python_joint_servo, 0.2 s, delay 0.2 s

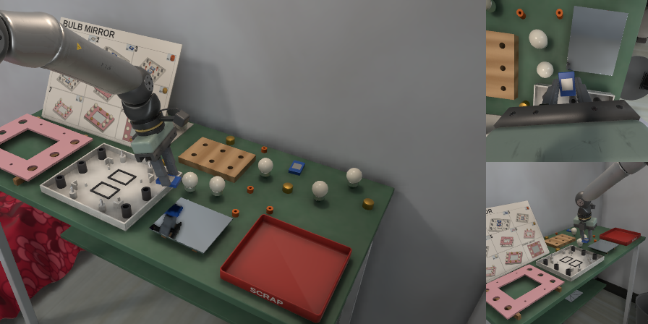R joints -9 36 -7 93 -16 50 -88, 609 -16 80, 6 -27 -96, -98 -21 0, 31. Torso joints 413. Base. Camera -29 -535 702, 72 37 -58, 48 -88 3
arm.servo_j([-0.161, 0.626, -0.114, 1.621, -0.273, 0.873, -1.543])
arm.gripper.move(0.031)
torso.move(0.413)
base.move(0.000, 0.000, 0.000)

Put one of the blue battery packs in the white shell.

arm.servo_j([-0.361, 0.730, -0.113, 1.451, -0.238, 1.044, -1.217])
arm.gripper.move(0.020)
